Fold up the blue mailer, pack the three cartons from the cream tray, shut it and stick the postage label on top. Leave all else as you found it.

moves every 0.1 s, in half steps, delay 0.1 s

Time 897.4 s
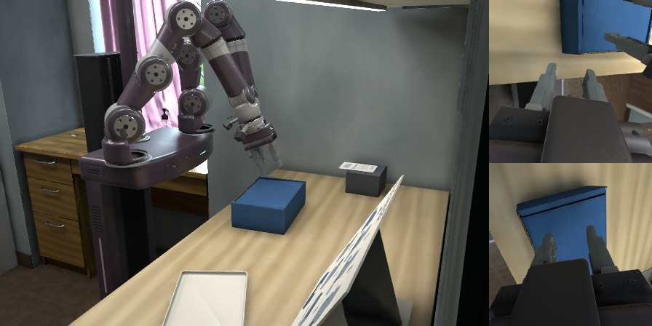C517 R525600580541591493586459468045e461493569 L508600603513582444450456425040e479487638

R595492568503496479500
R596492566505498477500
R598492568505498477500
R596492566503498479500
R596492566503498479500
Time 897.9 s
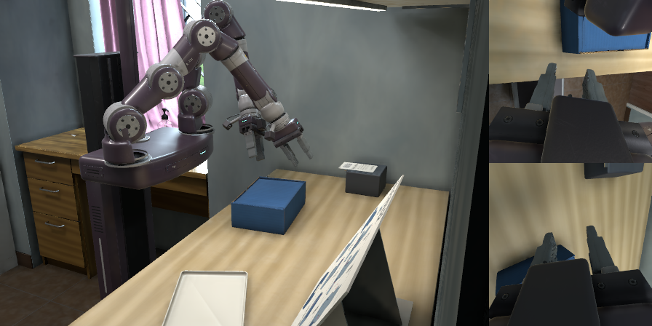C517 R551600599556583497578446469045e472505579 L508600603513582444450456425040e479487638

R596492566505498477500
R599494566505498477500
R588494558505498480500
R567494545504500484500
R541494529502500489500
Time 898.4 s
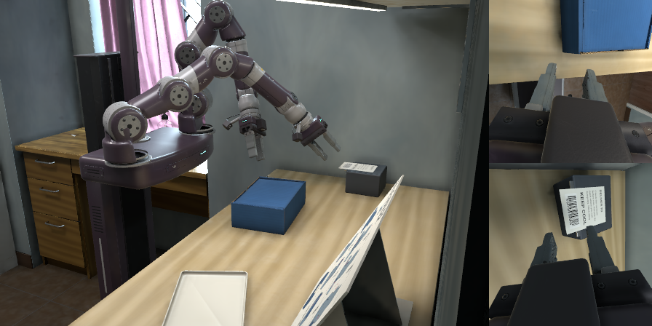C517 R575600616568573500569435468045e481524587 L508600603513582444450456425040e479487638

R516494512
hold
hold
hold
hold
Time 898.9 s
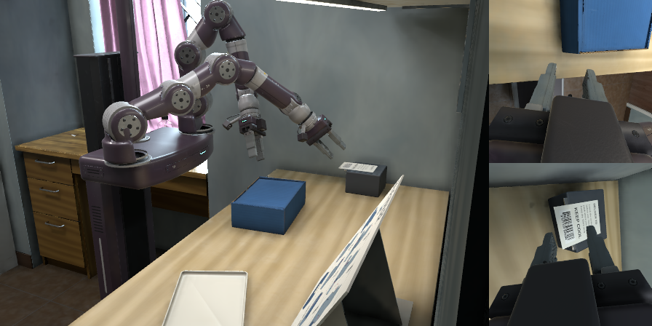C517 R577599618570571500567433467045e482526588 L508600603512582444450456425040e479487638

hold
R496496499
R494494500 L496498499
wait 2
L499498499
hold
R501508499
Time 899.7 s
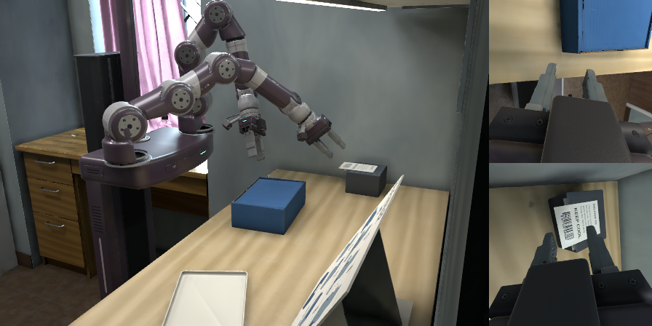C517 R577599618570571500567433467045e482525588 L508600603512582444450456425040e478487638

R507522498
R513532498
R517534494
R519530488
R521526486
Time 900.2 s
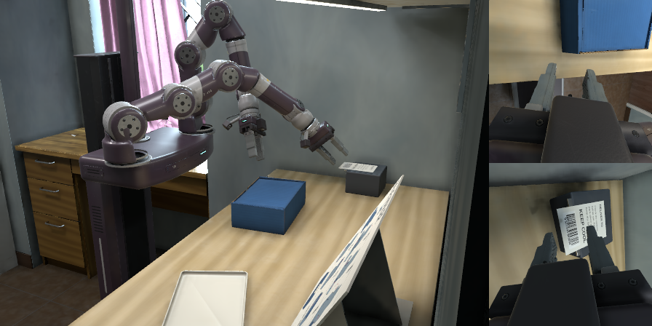C517 R580607617570571500567434467045e485534588 L508600603512582444450456425040e478487638

R518518486
R514510491499500499483
R503502497
R496496502501500499484
R492494503
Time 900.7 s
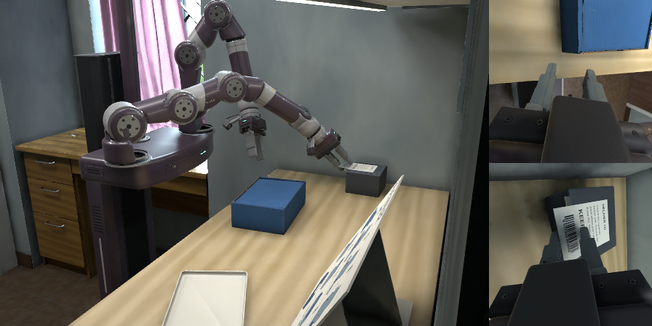C517 R584611615570571500567433468016e487538587 L508600603513582444450456425040e478487638

R490496502500500500494
R490490502500500500494
R486494503
R489490503
R492492500500500503495
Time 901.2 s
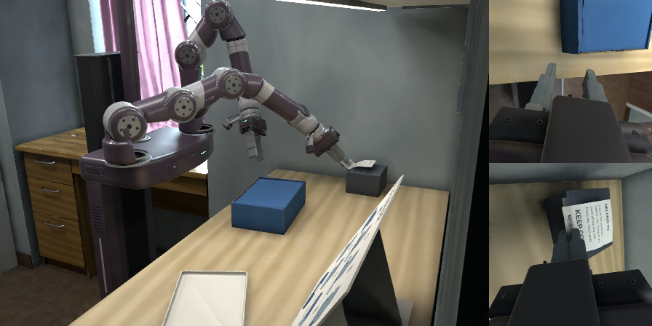C517 R583608616571570500566432468004e486535588 L508600603512582444450456425040e478487638

R496484499
R496480499
R499456499
R500434497
R498420496
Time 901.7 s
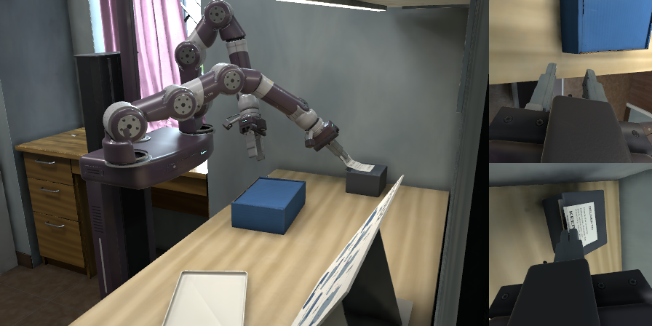C517 R583600616571571500567433468000e485530587 L508600603512582444450456425040e478487638

R500418497
R501432499
R500448497
R499470499
R497486500
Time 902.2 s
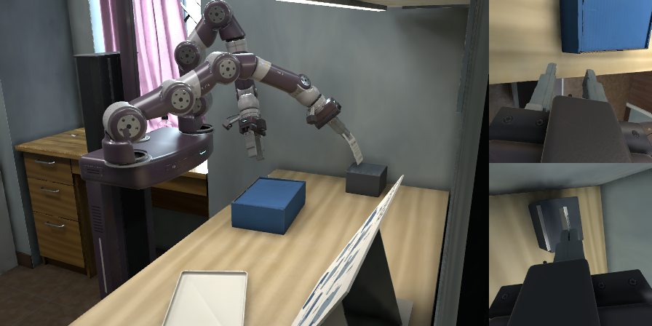C517 R584583615571571500567433468000e482524585 L508600603512582444450456425040e479487638

hold
hold
R478494480499500507500
R456490457498498514500
R438486441497498519500
